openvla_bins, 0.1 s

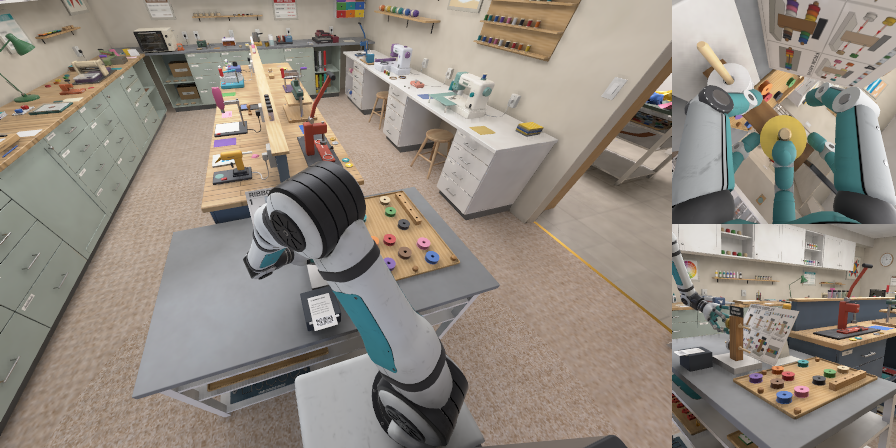R -60 67 845, 58 -16 80, 50 -70 -51, 60, tips 0 -53 147, 50 -17 147, 24 33 147, 13 -17 94, -38 -12 147. Base. Camera 843, 0 -70 -71

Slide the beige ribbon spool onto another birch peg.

126 129 125 128 128 128 97 128 128 128 128 128 128 128 128 128 128 128 128 128 128 128 128 128 128
